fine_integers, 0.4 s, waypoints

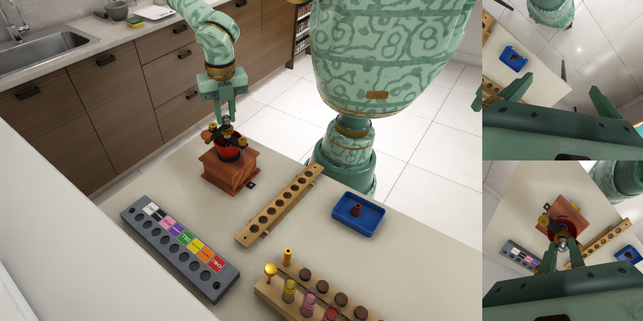R 311 -407 211, 0 1 -100, -38 92 1, 22. L 362 181 308, 0 1 -100, 0 100 1, 110. Base. Camera 917 -271 654, -71 -12 -70, -13 99 -4
31135,-40661,21141,-6131,30758,98,2248,36181,18136,30797,-7,-31415,-86,11000,0,0,0

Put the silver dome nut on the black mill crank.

31161,-40653,20804,7965,30390,182,0,36206,18104,30806,-7,-31414,-7,11000,4,0,3
